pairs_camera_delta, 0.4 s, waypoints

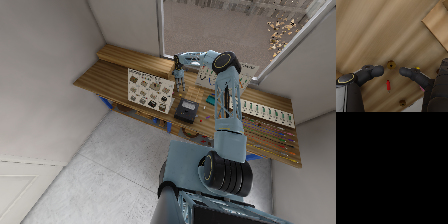R 102 -307 1182, 0 52 86, 27 83 -50, 36, tips 0 -30 158, 30 125 157, 0 28 160, -30 122 159. Base. Camera 1663, 0 -49 -87

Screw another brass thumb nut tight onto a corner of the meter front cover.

position x=+3 y=+13 z=+23 rotation rx=+0.7 ry=+0.0 rz=-0.1 thumb thumb_x=+0 thumb_y=+0 thumb_z=+0 index index_x=+0 index_y=-1 index_z=+1 middle middle_x=+0 middle_y=+1 middle_z=+0 ring ring_x=+0 ring_y=+3 ring_z=-3 | base forward=+0 left=+0 turn_left=+0.0
